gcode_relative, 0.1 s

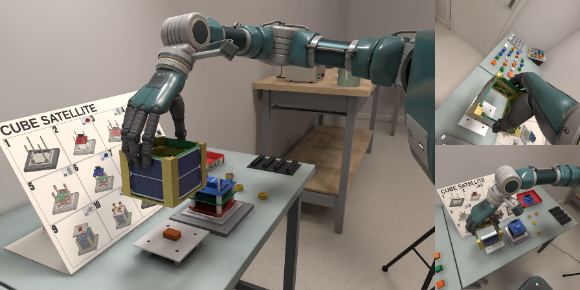R 522 83 220, 1 1 -100, 22 98 1, 96, tips 15 -12 123, 21 100 125, 5 100 125, -12 100 121, -28 94 107. Base. Camera 269 620 420, 26 -91 -31, -96 -27 -1

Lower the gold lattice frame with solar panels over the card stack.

G91 G1 X-4.4 Y-23.8 Z2.2 A0.0 B0.0 C0.0 S80.8
